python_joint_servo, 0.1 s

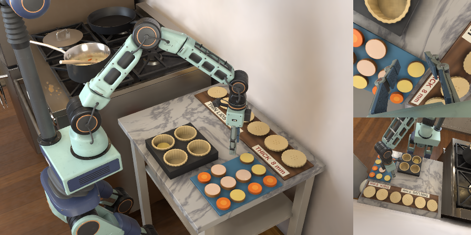R joints 12 39 -24 91 18 54 8, 505 -254 882, -1 0 -100, 76 65 0, 64. Torso joints 308. Base. Camera -293 -1140 1941, 41 67 -62, 83 -55 -4
arm.servo_j([0.201, 0.682, -0.414, 1.589, 0.317, 0.946, 0.142])
arm.gripper.move(0.064)
torso.move(0.308)
base.move(0.000, 0.000, 0.000)

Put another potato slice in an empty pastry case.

arm.servo_j([0.252, 0.776, -0.401, 1.444, 0.333, 0.985, 0.131])
